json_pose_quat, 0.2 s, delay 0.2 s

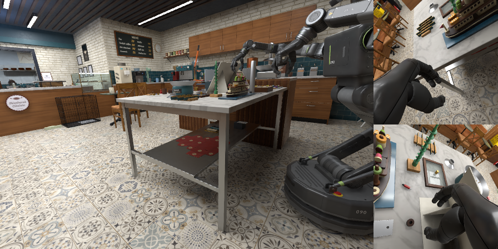R 605 -361 996, -1 0 -100, 89 46 -1, 53, tips 14 12 124, 24 81 125, 7 81 125, -10 40 66, -21 39 60. L 461 229 951, 0 0 -100, -94 34 0, 25, tips 15 -27 125, 24 -67 125, 6 -67 125, -10 -41 66, -22 -39 59. Base. Camera 782 1122 934, 18 -95 -27, -98 -18 -4
{"right": {"position": [0.605, -0.361, 0.996], "rotation": [0.005, -0.521, -0.853, 0.001], "gripper": 0.053, "thumb": [0.014, 0.012, 0.124], "index": [0.024, 0.081, 0.125], "middle": [0.007, 0.081, 0.125], "ring": [-0.010, 0.040, 0.066], "little": [-0.021, 0.039, 0.060]}, "left": {"position": [0.461, 0.229, 0.951], "rotation": [0.000, 0.575, -0.818, 0.002], "gripper": 0.025, "thumb": [0.015, -0.027, 0.125], "index": [0.024, -0.067, 0.125], "middle": [0.006, -0.067, 0.125], "ring": [-0.010, -0.041, 0.066], "little": [-0.022, -0.039, 0.059]}, "base": [0.000, 0.000, 0.000]}

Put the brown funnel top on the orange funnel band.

{"right": {"position": [0.612, -0.365, 0.916], "rotation": [0.004, -0.433, -0.902, 0.003], "gripper": 0.054, "thumb": [0.015, 0.012, 0.124], "middle": [0.007, 0.080, 0.125], "ring": [-0.010, 0.040, 0.065], "little": [-0.021, 0.039, 0.059]}, "left": {"rotation": [0.001, 0.575, -0.818, 0.003], "middle": [0.006, -0.066, 0.125], "ring": [-0.010, -0.041, 0.065]}}
